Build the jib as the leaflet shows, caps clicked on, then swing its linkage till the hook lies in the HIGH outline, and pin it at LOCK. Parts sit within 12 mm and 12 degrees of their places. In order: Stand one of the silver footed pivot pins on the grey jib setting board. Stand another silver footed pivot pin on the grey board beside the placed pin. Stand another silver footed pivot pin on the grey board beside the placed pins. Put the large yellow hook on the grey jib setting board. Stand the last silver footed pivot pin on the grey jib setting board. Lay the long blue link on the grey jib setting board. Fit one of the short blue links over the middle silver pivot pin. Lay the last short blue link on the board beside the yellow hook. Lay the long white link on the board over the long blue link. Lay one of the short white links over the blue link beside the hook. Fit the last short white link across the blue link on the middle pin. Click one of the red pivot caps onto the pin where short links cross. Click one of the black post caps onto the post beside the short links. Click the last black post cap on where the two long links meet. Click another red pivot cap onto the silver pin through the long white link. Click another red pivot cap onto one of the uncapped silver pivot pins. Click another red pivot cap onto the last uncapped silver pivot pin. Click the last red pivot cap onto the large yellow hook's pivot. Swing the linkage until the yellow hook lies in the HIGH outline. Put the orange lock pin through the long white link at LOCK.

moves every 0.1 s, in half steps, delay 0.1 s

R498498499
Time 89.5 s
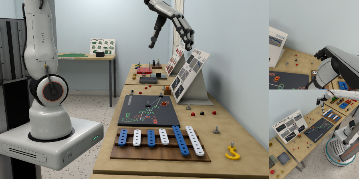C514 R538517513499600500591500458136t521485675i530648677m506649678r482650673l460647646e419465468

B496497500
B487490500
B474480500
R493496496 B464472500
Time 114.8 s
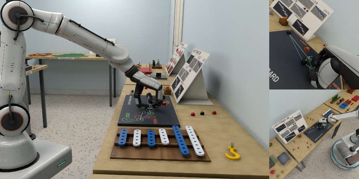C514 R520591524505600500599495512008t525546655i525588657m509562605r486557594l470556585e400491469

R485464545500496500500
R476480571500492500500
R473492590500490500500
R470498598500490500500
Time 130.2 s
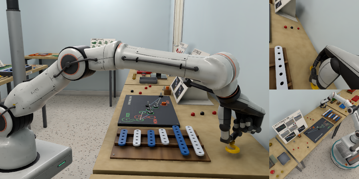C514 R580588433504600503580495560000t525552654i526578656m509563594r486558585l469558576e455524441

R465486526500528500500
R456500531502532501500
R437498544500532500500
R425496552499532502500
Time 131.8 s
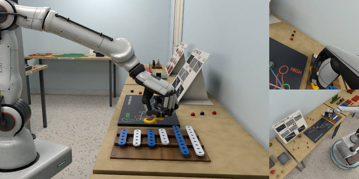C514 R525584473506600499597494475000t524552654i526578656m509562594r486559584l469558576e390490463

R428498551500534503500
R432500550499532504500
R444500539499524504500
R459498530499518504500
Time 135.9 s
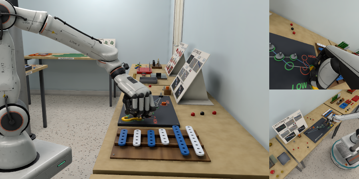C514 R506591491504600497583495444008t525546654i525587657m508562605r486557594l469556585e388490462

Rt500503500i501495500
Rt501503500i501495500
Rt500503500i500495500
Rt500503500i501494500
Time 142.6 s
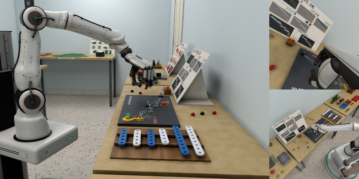C514 R515578573504600497596495474008t524546655i525588657m509562605r486557594l470556584e391491526

R549510584504466498500
R553512586504464498500
R551512585504464498500
R551512585503464497500
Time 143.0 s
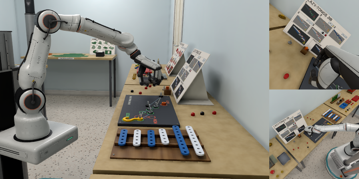C514 R527581592504600498600496500008t524546655i525588657m509562605r486557594l470556584e403494534

R551510585504466495500
R551510585505466497500
R552512584504466498500
R554512585504466498500
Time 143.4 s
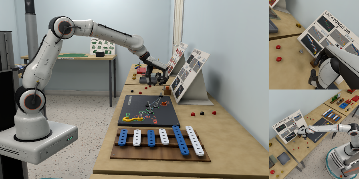C514 R538584611504600500597496526008t524546655i525588657m509562605r486557594l470556584e416500543

R552512584504466498500
R546510576505468497500
R535506561505476497500
R525504542504484498500
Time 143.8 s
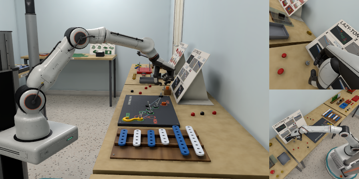C514 R549587628504600501588497548008t524546655i525588657m509562605r486557594l470556584e431511552

R513500522504490498500
hold
hold
R498494499
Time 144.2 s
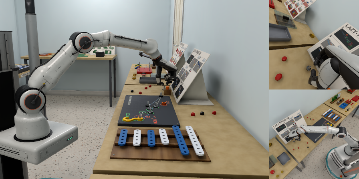C514 R552588632504600502584496554008t524546655i525588657m509562605r486557594l470556584e436516555

R497498500
R499508507
R500518516
R501522514
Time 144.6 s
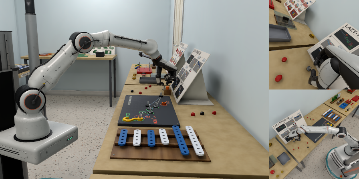C514 R552589634504600503585495553008t524546655i525588657m509562605r486557594l470556584e436517555

R501518508
R497516503
R496516502
R497508500
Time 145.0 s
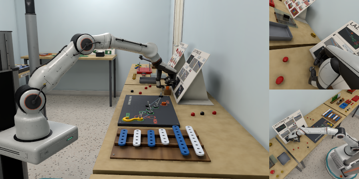C514 R552594636504600503585495553008t524546655i525588657m509562605r486557594l470556584e437519557

hold
hold
Rt500503500i500497500
Rt500505500i500495500
hold
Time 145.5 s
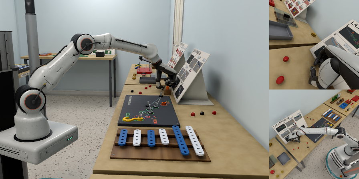C514 R552595636504600503585495553006t524547655i525587657m509562605r486557594l470556584e437519557

Rt500504500i500495500
Ri500495500
Rt501503500i501495500
Rt500503500i501494500
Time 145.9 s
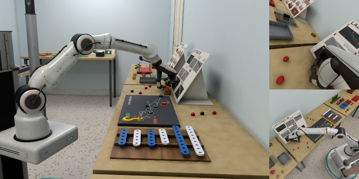C514 R552595636504600503585495553000t524552655i526581657m509562605r486557594l470556584e437519557

Rt500504500i501494500
Rt500500499i500499499
Rt500501498i500498498m500500497r500501497l500500498
Rm500500495r500500496l500500496
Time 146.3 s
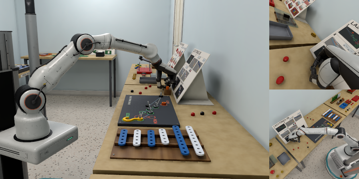C514 R552595636504600503585495553000t524553655i526579658m509562605r486557594l470556584e437519557

Rt501504499i501496499r500500496
Rm500500496r500500496l501501497
hold
Rm500500497r500501497l501501498
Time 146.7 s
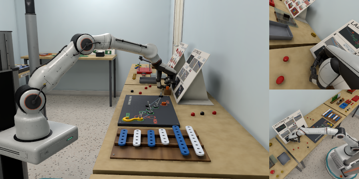C514 R552595636504600503585495553000t524553655i527578657m509562599r486557589l470557580e437519557

R498494499
R498474496
R495450490
R487436466500502500500
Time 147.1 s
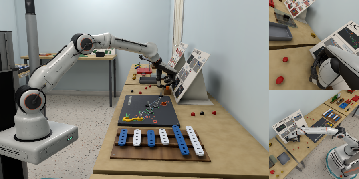C514 R552592635504600503584495553000t525553655i527578658m509562597r486558587l470557578e437518557

R478440437500504500500
R470462412500506500500
R466486398500506500500
R463500392499506502500
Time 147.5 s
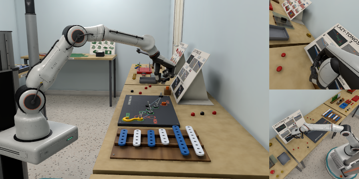C514 R547582621505600503586494550000t525553655i527578658m509562597r486558587l470557578e429509549

R463500395499506502500
R464498394499506502500
R466498395497506503500
R464500394497506503500
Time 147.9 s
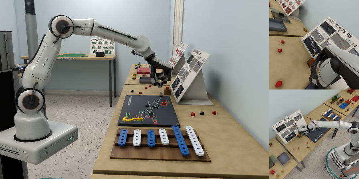C514 R540582598506600503588493546000t525553655i527578658m509562597r486558587l470557578e417499537

R465500396499506502500
R465498396499508502500
R466498395497508503500
R466500395497506503500
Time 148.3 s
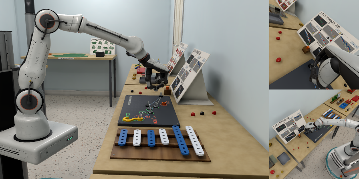C514 R532582576506600503591493541000t525553655i527578658m509562597r486558587l470557578e405493528

R466500395497506503500
R464498394497506503500
R464498394499506502500
R464500394499506502500
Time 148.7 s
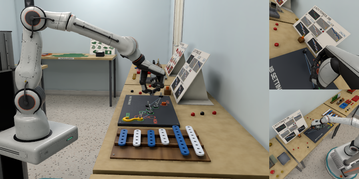C514 R524582553506600503593494537000t525553655i527578658m509562597r486558587l470557578e394491523

R466500395497506503500
R464500394497506503500
R464498394499506502500
R466498398499506502500
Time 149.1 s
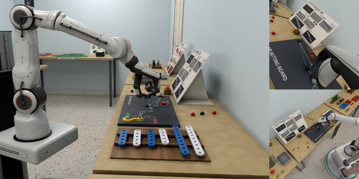C514 R517582531506600503594494533000t525553655i527578658m509562597r486558587l470557578e385490521

R469500403497506503500
R477508428497504503500
R485514453
R493512478499502502500
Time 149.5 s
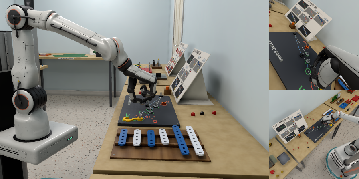C514 R511583514506600503595494530000t525553655i527578658m509562597r486558587l470557578e381490521

R498504493
hold
R498498499497500500500
R498498499
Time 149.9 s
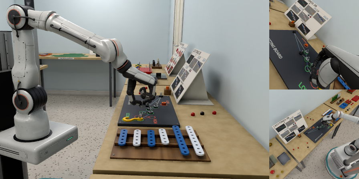C514 R510584512505600502595495529000t525553655i527578658m509562597r486558587l470557578e382490521

hold
R500500500
R501512508
R504522517
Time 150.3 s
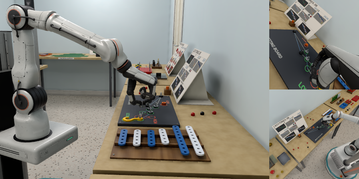C514 R510584512505600501595495529000t525553655i527578658m509562597r486558587l470557578e382490521

R504524514
R501520508
R499518504
R499518502t501502499i500498498r500501499
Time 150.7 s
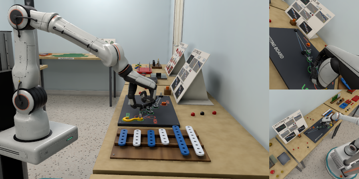C514 R511589515505600501595495529000t525553655i527578658m509562597r486558587l470557578e384490521

Rt500501500i500499500r500501500
R498502499t500499500i500501500r500499500
Rt500499500i500501500r500499500
Rt500498500i500502500
Rt500497500i500503500
